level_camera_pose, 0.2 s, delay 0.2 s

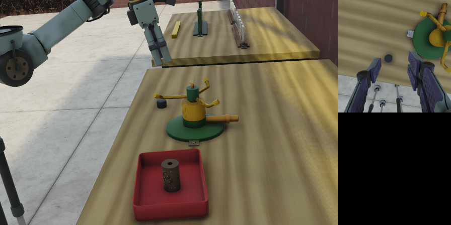R -45 268 987, 24 97 0, 10 -2 -100, 50. Base. Camera 431, -3 41 91, 100 8 0
R489567497524597500510498400050 B500500500

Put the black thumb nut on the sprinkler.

R486585501505600501530499404050
